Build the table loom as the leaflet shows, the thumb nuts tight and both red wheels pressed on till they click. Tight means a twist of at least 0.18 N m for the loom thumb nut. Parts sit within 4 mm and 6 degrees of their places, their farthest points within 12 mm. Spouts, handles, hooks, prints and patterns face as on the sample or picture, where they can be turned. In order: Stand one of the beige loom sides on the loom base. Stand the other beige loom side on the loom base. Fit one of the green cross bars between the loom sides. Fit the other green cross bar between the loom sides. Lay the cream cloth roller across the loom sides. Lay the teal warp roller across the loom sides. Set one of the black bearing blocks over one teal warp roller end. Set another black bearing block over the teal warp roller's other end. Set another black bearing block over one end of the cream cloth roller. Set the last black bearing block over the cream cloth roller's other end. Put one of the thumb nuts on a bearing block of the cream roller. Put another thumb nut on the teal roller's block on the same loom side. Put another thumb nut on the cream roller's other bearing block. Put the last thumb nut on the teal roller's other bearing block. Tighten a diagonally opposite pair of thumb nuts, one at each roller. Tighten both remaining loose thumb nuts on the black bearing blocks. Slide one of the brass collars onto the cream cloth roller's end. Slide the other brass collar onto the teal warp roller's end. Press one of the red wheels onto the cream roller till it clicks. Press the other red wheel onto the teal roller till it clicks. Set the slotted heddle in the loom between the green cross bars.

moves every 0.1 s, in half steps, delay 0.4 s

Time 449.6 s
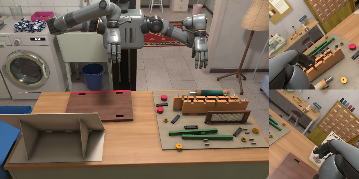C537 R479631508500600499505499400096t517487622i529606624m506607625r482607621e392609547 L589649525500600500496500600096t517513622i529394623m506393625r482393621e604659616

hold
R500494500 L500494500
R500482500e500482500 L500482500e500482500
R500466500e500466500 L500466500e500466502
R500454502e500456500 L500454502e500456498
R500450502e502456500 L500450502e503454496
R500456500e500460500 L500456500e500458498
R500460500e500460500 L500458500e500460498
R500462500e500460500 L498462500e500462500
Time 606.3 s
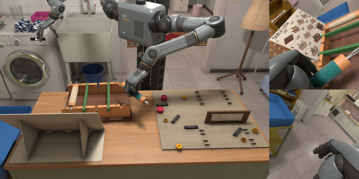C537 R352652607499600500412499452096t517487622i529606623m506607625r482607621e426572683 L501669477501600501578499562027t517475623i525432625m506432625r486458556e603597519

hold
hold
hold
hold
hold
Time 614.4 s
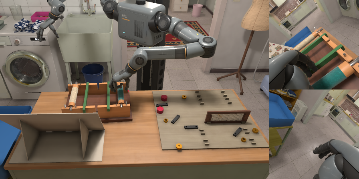C537 R352652607499600500412499452096t517487622i529606623m506607625r482607621e426572683 L483677494501600501599499510051t517489624i527416626m506427622r487460567e594620510

Lm500501495
hold
hold
hold
hold
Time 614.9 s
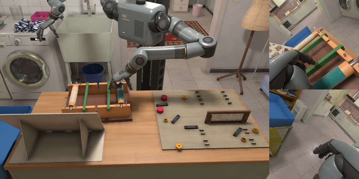C537 R352652607499600500412499452096t517487622i529606623m506607625r482607621e426572683 L483677494501600501599499510071t517512622i529395624m506455577r487460567e594620510

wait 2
L501498498t500497501i500502501
L510482489500490500500t500488502i499510501
L519468477500478500500t500484500i498516500
L532472461500464500500t500485496
L541482451500454500500t500488492i499510493
L547490449500448500500t500488485i499511486
L550498451500446500500t500488488i499511486
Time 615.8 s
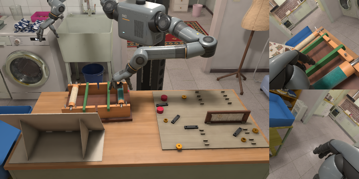C537 R352652607499600500412499452096t517487622i529606623m506607625r482607621e426572683 L483675493501600501599499513066t517510623i529398625m506456575r487460567e595619510

L551502455500448500500t500490492i499510491
L552504458500448498500t500491497i499510496
L551508463500446498500t501498499i500503498
L551510467498446500500t500499500i500502500e503472512
L554512468498448500500t500498500i500502500
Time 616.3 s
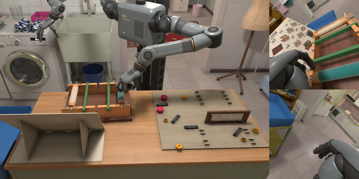C537 R352652607499600500412499452096t517487622i529606623m506607625r482607621e426572683 L495671480500600502584499554031t517486610i527421612m506456575r487460567e602608516

L555514472500448500500
L556514476500446500500t500500499
L557516482500446498500t501495498i500506498m500500498r500500498
L558516486500448498500t500500499i500501500m500500499r500500501
L559518488500448500500t501495500i500504499m500500498r500500499
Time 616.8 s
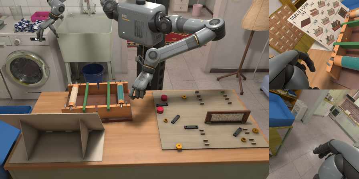C537 R352652607499600500412499452096t517487622i529606623m506607625r482607621e426572683 L509673470500600501548499588021t517479608i526428609m506456575r487460567e604600520

L560520491500448500500t499501501i500497501m500500501r500500501
L561522495500446498500i500498501
L562524499500446498500
L563526503502448500500t500501500
L565528506502448500500
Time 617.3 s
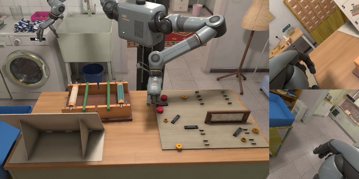C537 R352652607499600500412499452096t517487622i529606623m506607625r482607621e426572683 L525678465499600501499499600015t518476606i526433608m506456574r487460566e604597521

L566528508500448498500
L565532513500448498500
L566538517500448500500
L564544519500450500500
L559548520501456498500
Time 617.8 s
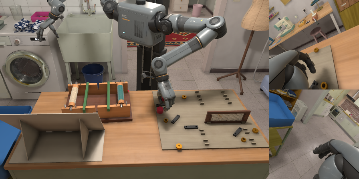C537 R352652607499600500412499452096t517487622i529606623m506607625r482607621e426572683 L542685465499600501450499587016t517476607i526431609m506456575r487460567e605599522

L541544515501468498500
L523538509500482500500e504532501
L509522504
hold
hold
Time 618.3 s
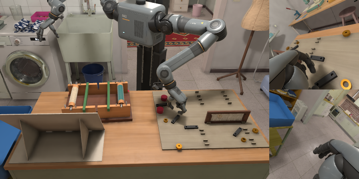C537 R352652607499600500412499452096t517487622i529606623m506607625r482607621e426572683 L560695469500600500416500554016t517476607i526431609m506456575r487460567e607604523

hold
hold
L500514500
L502526500
L502528500
L500522500
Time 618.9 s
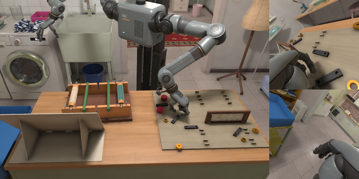C537 R352652607499600500412499452096t517487622i529606623m506607625r482607621e426572683 L563700470500600500412500547017t517476607i526431609m506456575r487460567e608608523

L500516502
L500510500
L500504500
hold
hold
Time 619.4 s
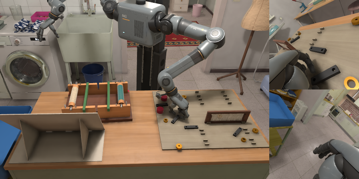C537 R352652607499600500412499452096t517487622i529606623m506607625r482607621e426572683 L563706470500600501412500547017t517476607i526431609m506456575r487460567e608614523

Lt500498500i500502500
Lt500495500i499505500
hold
Li499505500
Li499505500
Lt500499500
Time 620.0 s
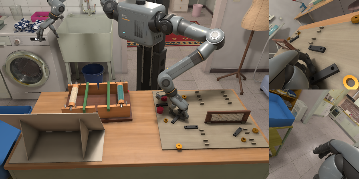C537 R352652607499600500412499452096t517487622i529606623m506607625r482607621e426572683 L563707470500600500412500547015t517476607i526432609m506456575r487460567e608616524

Lt500498500i500504500
Lt500497500i500504500
Lt500496500i500504500
Lt501498499i500502499r500500499
Lt501494497i500505496m500500497r500500497
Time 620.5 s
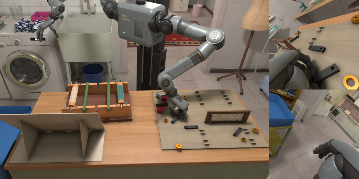C537 R352652607499600500412499452096t517487622i529606623m506607625r482607621e426572683 L563707471500600500412500547007t517471607i525440609m506456575r487460567e608616524

Lt501491496i499509495
Li499508495m500500497r500500497
Lt501490497i499510496m500500497r500500497
Lt502490497i499510495m500500497r500500497
Lm500500497r500500497
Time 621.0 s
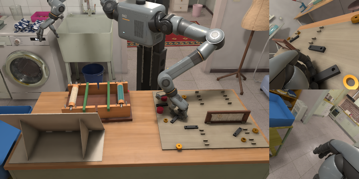C537 R352652607499600500412499452096t517487622i529606623m506607625r482607621e426572683 L563707471500600500412500547004t517469607i525441608m506456573r487460565e608616524

Lm500500497r500500497
L500498500
L496480499m500500497r500499498
L487458499500504500500
L463440499500512500500t503490496m500500497r500499498
